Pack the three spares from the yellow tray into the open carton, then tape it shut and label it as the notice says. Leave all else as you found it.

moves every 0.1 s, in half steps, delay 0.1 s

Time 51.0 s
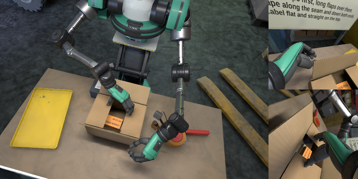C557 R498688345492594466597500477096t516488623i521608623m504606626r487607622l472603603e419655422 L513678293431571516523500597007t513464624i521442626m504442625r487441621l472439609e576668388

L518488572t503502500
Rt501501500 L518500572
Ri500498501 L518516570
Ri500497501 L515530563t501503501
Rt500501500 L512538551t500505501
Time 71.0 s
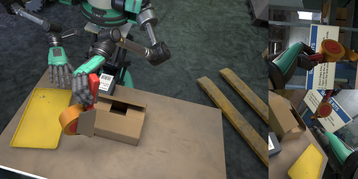C557 R436667370502596473534474410030t557603575i526643597m504654602r483645597l460623585e355630455 L474616308524559423581532549016t515471624i522440625m504439625r488445621l473443609e539643396

R602510476496482484500t499500500e549524452 L424502486509516473500
R599504469496480480500e551522456 L424510525513508470500t508459480i498521491m500513494r501503499
R596508463496484480500e555526455 L429520552515500468500
R594514455496488482500e565528454 L437520562515498468500
R586526444495494489500e576530457 L439516547511504469500t505461481i498523490
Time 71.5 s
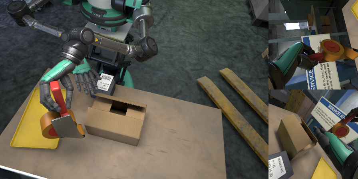C557 R464670363519594471543465416030t555604574i526643597m504654602r483645597l460623585e370636441 L455618306531560426591503541015t517469624i522439626m503439625r488445621l473443609e521633390

R582536438492502497500e586530460 L439510527507512469500
R575544435490508503500 L441506513505518469500
R567550436491510505500 L444504504503520470500
R554560446491510505500 L446502500501522470500t502462481
R540570461493508505500 L444504504501522470500
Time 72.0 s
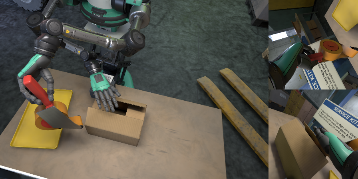C557 R486680347521592466541460418030t555604574i526643597m504654602r483645597l460623585e394643431 L439622313541555427591473530015t519469624i522438626m503439625r488446621l473443609e505625391

R522574481496506504500e549532503 L445506510503522470500
R506570497498504504500e529528505 L446510520503522470500
R499566506501502506500t499500501 L449516530503520470500
R497560510501502508500i501499501 L454522539504520467500t500462482i498525489
R495552511499502510500t500499502i501499502 L458528553506520467500e464480518
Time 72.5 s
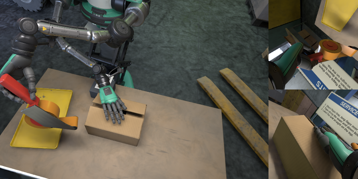C557 R492697343516591462539459417029t553605573i526644596m504654602r483645597l460623585e407651431 L424625316540545420583446512015t519468624i522437626m503440625r488447621l473443609e490618396

R495548511499500510500t502498502i501498503 L461534565506518467500e474478515
R495534507501500508500t503498502m500501499 L464538577506516467500e475480513
Ri501495505 L466546586508516467500t500460481i493524489e473482513
Rt504497502 L470550590508514467500e474484515
Rt506496502i501495505r500499501 L474550591509512469500e468494518
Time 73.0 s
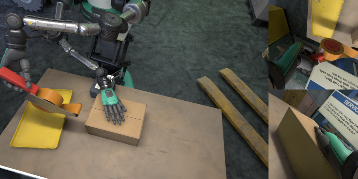C557 R492705345512591460540459418030t552606573i527646594m504656599r482646596l460623585e408655433 L413634333540538417563423495015t519470625i526439625m503440625r488447621l473443609e482614400

Rt506497502m501498502 L480560587509512471500
Rt505497502i500496504r500499502 L485570578507510473500t498461481
Ri500496505m500499501 L492588557506508479500
Rt506496502m500497502r500499501 L500596536504506485500
Rm500497503r500499501 L510600517
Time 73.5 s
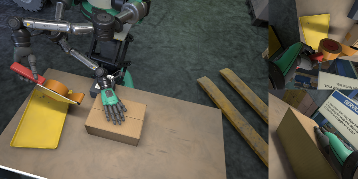C557 R492705345512591461540459418030t553605574i527645595m504655600r482645597l460623585e408655433 L407653354540534415541410484015t519469625i524438626m503440625r488447620l473443609e476619403

Rt507496502i500495506m500496503 L513596505t497461481m502513494r500500501
Rt508496502 L512578499
Rt508496502m500498502 L510552499i496526488r500499501
Rm500500501 L506524501t498461481i496525489m501512494r499499500
Rt503497502i500495505r500500499 L502506500
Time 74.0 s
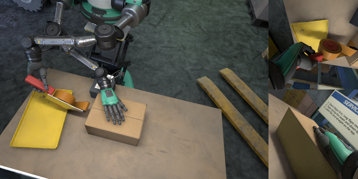C557 R492704345512591460540459418030t557603574i527644596m504653601r482645598l460623585e408655433 L410676356540533415538409483015t519469625i523438626m504440625r488447621l473443609e478630402

Rm500498502
R496512500t502498502m500496504 Lt497462481i500524490m501511495r500500499
Rt503498502i500495506m500496504 L502496502502500498500
Rm500496505 Li498525489r500502499
Rt501498502 L500498500500500496500
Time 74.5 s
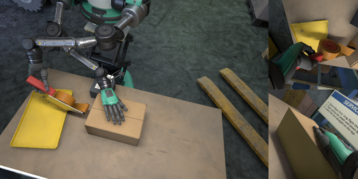C557 R492704345512591460540459418030t557603574i527644596m504653601r482645597l460623585e408655433 L410677356540534415538409482015t518469625i525438626m505440625r488446620l473443609e478631402

Li494525489r501503499
Rm501497504
Rm501497503 L502498500
Rt503498501i501496505m501497503 Lt497462481i499525489r500501500
hold
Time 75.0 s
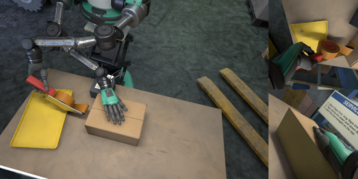C557 R493704345512591460540458418030t556603575i526644597m504653602r482645597l460623585e408655433 L410677356541533415537409482015t517469624i520438626m505440624r488448620l473443609e478631402

Ri501494505
Rt502498501i501492508 Lm500511495r500499500
Rt501499501i501494506
Ri501496504
Rt494502501 Lt497462481r500502499
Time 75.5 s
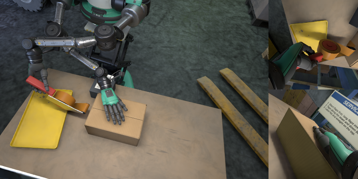C557 R492704345512591460540458418030t557603574i527643597m504653602r482645597l460623585e408655433 L410677356541533415537409482015t517469624i522438626m505439624r488447621l473443609e478631402

Rt499500501
Rt498500501
Rt498500501i501495505
Rm502497504
hold
Rm502497504
Ri502494506
Lt496462481
Rm502498502 L507490491500496500500
Ri502495506 L516480478502492504500
L523476471502492504500
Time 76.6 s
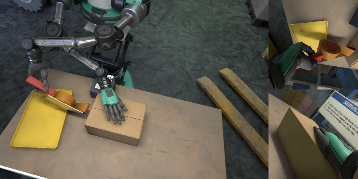C557 R493704345512591460540458418029t554604574i527643597m504653602r482645597l460623585e408655433 L410676355541534415538409482016t517469624i522438626m505439624r488447620l473443609e478630402

Rm502498503 L525480475502494502500
L522488483500496498500
Rm501498502 L517496492501498492500
Rt499499502 L510500497502502484500
Rm501497503 L506502497501504474500
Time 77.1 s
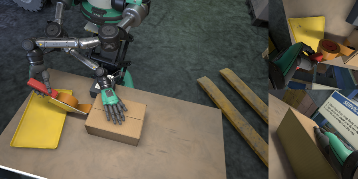C557 R493704345512591460540458418030t554604574i527644597m505654602r482645597l460623585e408655433 L416673350545536418540410483016t517469624i522438626m505439624r488448620l473443609e482629400

Rm501499501 L506502497501504470500
L506502497503504470500m500509497
L510510497501504478500
Ri501495505m500499500 L512520497501502490500
L515528494502500498500
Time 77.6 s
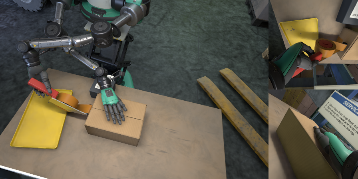C557 R492704345512591460540458418029t554604574i527643597m505653603r482645597l460623585e408655433 L416673350549529417521404479016t520469625i521437626m505441624r488449620l473443609e474629405

Rm499499500 L515530494502500502500t491461481
Rm500499499 L513522494
Ri501496504m500499499 L511510495500500498500
Rm500500498
Rm499501496
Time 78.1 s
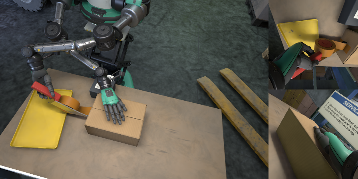C557 R493704345512591460540458418029t554604574i527643597m505653603r482645597l460623585e408655433 L417679350547532418524406477016t520469625i521436626m505441624r488449620l473443609e477632403

Rm499502495
Rm499502495
Rm500500499 Lt490461480m500507497
Rm500500502 L508500497497500492500
Rt500500501 L504500500497502488500
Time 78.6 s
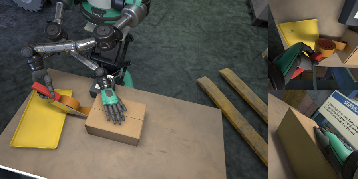C557 R493705345512591460540459418031t554604574i527644596m504655598r482645597l460623585e408655433 L417680350547532418524406477016t520469625i521436626m505441624r488449620l473443609e477632403

Ri501495506m500498503 L498500500494504483500
Rt499500501 L494496501494502479500
Rt497500501 L494490501493500477500
Rt496501501m501499502 L500480500
Rt495501501 L506472497
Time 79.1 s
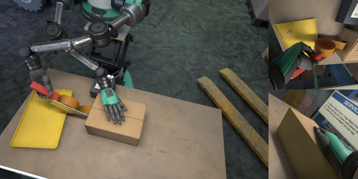C557 R493705345512591460540459418030t554604574i527644596m504654601r482645597l460623585e408655433 L415679351549524416514403480016t520469625i521436626m505441624r488449620l473443609e469632409

L507474495498500502500
Rt498500501 L508480497499498510500e526500479
Rt498500501m500499501 L506480497498494520500e537498472
L504476498499492528500e543488467
Rt498500502i502494506 L504470498501494528500e541484469
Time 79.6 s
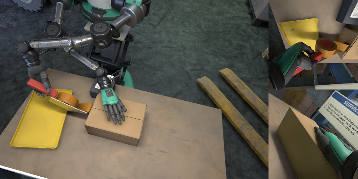C557 R493705345512591460540458418029t551606574i526644596m504654601r482645597l460623585e408655433 L415673351548528417523404481016t517469625i521436626m505440624r488448620l473443609e474630405

Rm501498502 L507466495501494524500t493463481m500511496e539486473
Rt500499502 L517456494500496516500e539482475
Rt499499501i502494506 L527452493501500508500t497463482r501504498
Rt502498501 L539466490500500504500
Rt502498501m500498502 L543486489500498504500
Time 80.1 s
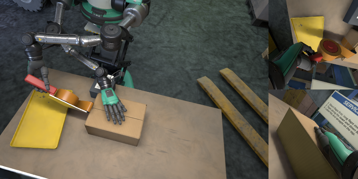C557 R493704345512591460540458418028t551605575i527644597m505654601r482645597l460623585e408655433 L418664350544538419542411482016t511469624i522438625m504438625r488446621l473443609e486626397

Rt500499501 L531500490499496508500t500462482
L514502496498494514500
L506498499495492523500
Rt499500501m500498503 L506492499491490529500
Rt498500501 L508490497491488531500t502461481i498522490
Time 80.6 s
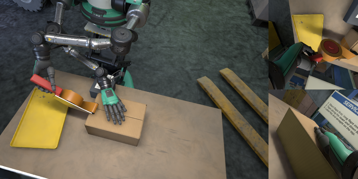C557 R493704345512591460540458418029t551605574i527643597m504653601r482645597l460623585e408655433 L425663349542542419554417486016t510470624i522440625m504438625r488446621l473443609e497627393

L508490497493488531500
Rt498500501i501494507m500498502 L506492497495490525500t506460481i498519491m500511496r501506497
L504496500496492519500t508459481i497517492m500510497l500501500
L502498500499496512500t510459481m500509497
Rt499500501
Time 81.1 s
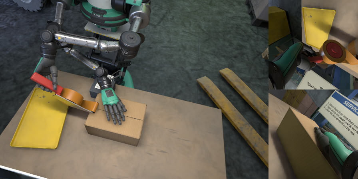C557 R493704345512591460540458418028t550605574i527643597m504653602r482645597l460623585e408655433 L426661348539545420573432497015t506472624i523445623m505440624r488446621l473442609e505630391

Ri502495506 Lt513458481i500514494
Ri502495505m501498502
Lt514457481m500508497l500502500
hold
L500502498500498504500t515457480l499503499
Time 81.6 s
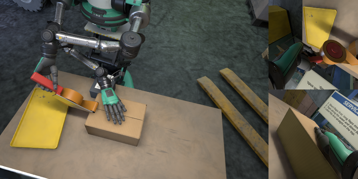C557 R493704345512591460540458418028t549606575i527643598m504653602r482645597l460623585e408655433 L426661348539545419573432498015t507472624i522444624m505440625r488445621l472442609e506630391

L500506500497496506500
L498512502491496509500t516457480
Ri502496504 L498514502489496509500
Ri502496503 L502510502493496511500t517457480
Ri502496503 L516494496500500516500
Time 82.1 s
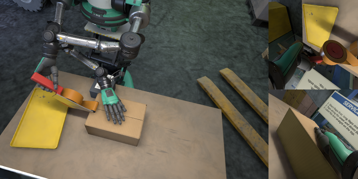C557 R493704345512591459540458418028t549605575i527643598m505653602r482645597l460623585e408656433 L425662349540540417574433504015t507472624i522445624m505440625r488445621l472441609e505631391

Rt501500500i502497502m500499501 L531480490508506521500t519456479
Rt503500499i502498501 L549468484515508526500
Rt504499499i502499500 L558460481518510532500
Rt505499499i502499499 L564454479518512534500t520456479r501507496
R494508501t505498500i502500498 L566454478518512534500
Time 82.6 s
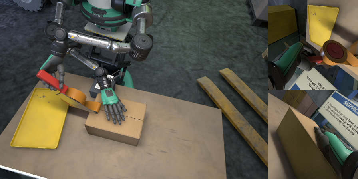C557 R492704345512591460540458418028t551605574i527644597m505653602r482645597l460623585e408656433 L434656347529550418584445496015t508473624i522445624m505440625r488445621l472441609e520631390

R496494517508500499500t505498500i502501497 L564456479518512534500t520456478
R494476539511500495500i502501496 L560458481518510532500
R492468567511502495500t501500500m499499502e449494508 L551466484515508526500
R488472592510504497500t499500500i499501498m500501500e443500514 L535476490512506521500
R486480604508504501500i498499502m500501499e446508520 L520488496508504513500t518457479i497518493l501502500
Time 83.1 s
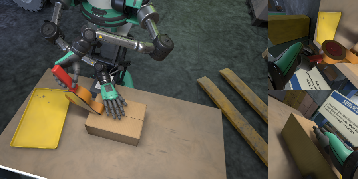C557 R492701353515592465538462416030t557603574i529644594m504652603r482645597l460623585e401655434 L448645343506565424593468481016t512471624i522442624m505439625r488445621l471442609e542632394

R478488605506504503500t499500500i498498504e446512522 L506496499505502507500
R450492588504504504500m500502497e433506530 L500502498
R419496568504504502500m500503497e418500538 Lt517458479i501518492r501508496
R403498549504504502500e411492546
R402500539504504502500e415488550
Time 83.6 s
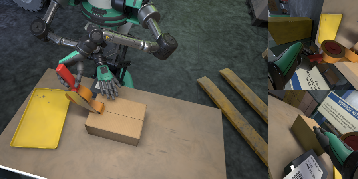C557 R481697378513594467535465413029t556604574i527643597m504652604r482645597l460623585e384657441 L451643343502567425594473478016t515471624i519440625m505439625r488445621l471443609e545632395

R417498530504504502500m500501498e431486544
R440500523e450488536 Lt514459479l501502499
R467500512m500499500 L502504500
Rm500499501
R498502498
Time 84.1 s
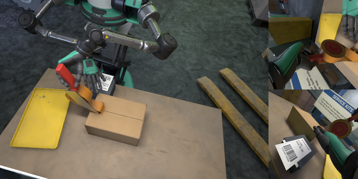C557 R463696385512594469533466412030t556604574i527643597m504654601r482645597l460623585e368655451 L451643343502566425594473478016t516471624i520440625m505439625r488446620l472444609e545632395

hold
hold
Lt512459480l502502500
R498500500
R498502500
hold
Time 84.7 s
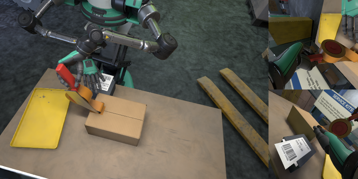C557 R462697385512594469533467412030t556604574i527643597m504653602r482645597l460623585e367655451 L451643343502566425594473478016t516471624i520440625m505439625r488446620l473443609e545632395

hold
hold
L504506500501498510500
L506506499498498514500
L506506499
hold
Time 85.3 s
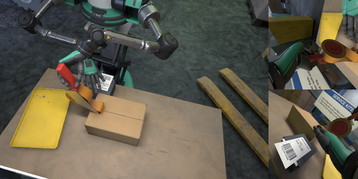C557 R462697385512594469533467412030t556604574i527643597m504653602r482645597l460623585e367655451 L451643343501565424595475480016t516471624i520441625m505439625r488446620l473443609e547633396

hold
hold
R500500498 B500502500
Lt511459480i499517493r501508496l502503499 B499510500
B498521500
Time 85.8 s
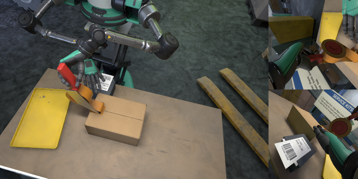C557 R462697385512594469533467412030t556604574i527643597m504653602r482645597l460623585e368655451 L451642343501565424595475480016t516471624i520441625m505439625r488446620l473443609e548633396

B497532500
B496541500
Li501516494l503503499 B496547500
B496550500
B496550501
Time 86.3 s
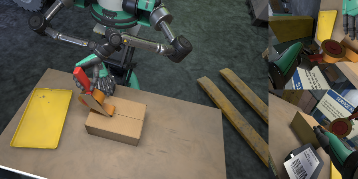C557 R480697381512594469533467412030t556604574i527643597m504653602r482645597l460623585e385655447 L469642339500565424595476480016t515471624i519440625m504439625r488446620l473443609e565633392

B495548501
B496544500
B497538500
B497529500
B498518500
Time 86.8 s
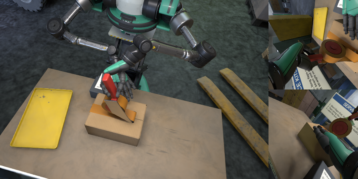C557 R505697375511594469533467412030t556604574i527643597m504653602r482645597l460623585e409655441 L494642333500565424595476480016t515471624i520440625m504439625r488446620l473443609e590633386

B499508500
hold
hold
L500508498503500506500
hold
